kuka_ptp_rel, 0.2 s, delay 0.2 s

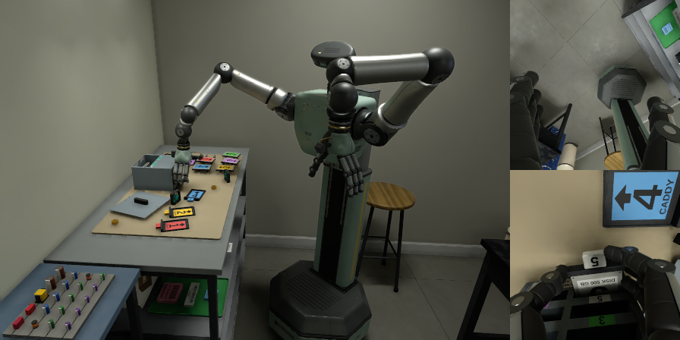R joints -45 131 13 97 -45 21 86, 523 -474 61, 6 -1 -100, 73 68 3, 65, tips 0 -41 145, 23 19 144, 0 42 147, -23 40 147. L joints -24 142 34 100 -79 45 -139, 495 341 330, 0 0 -100, 0 -100 0, 126, tips 0 76 145, 23 -74 147, 0 -74 147, -23 -74 147. Torso joints 692. Base. Camera 1235 843 718, -61 -69 -39, -75 66 2

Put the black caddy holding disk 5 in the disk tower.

R: PTP_REL {A1 -0.61, A2 0.20, A3 0.09, A4 -0.93, A5 0.20, A6 0.64, A7 -0.39}
R: GRIP(50.5)
R: SET_thumb({thumb_x 0.0, thumb_y -25.5, thumb_z 8.6})
R: SET_index({index_x 0.0, index_y 7.0, index_z 3.0})
R: SET_middle({middle_x 0.0, middle_y 20.5, middle_z 5.0})
R: SET_ring({ring_x 0.0, ring_y 18.1, ring_z 4.1})
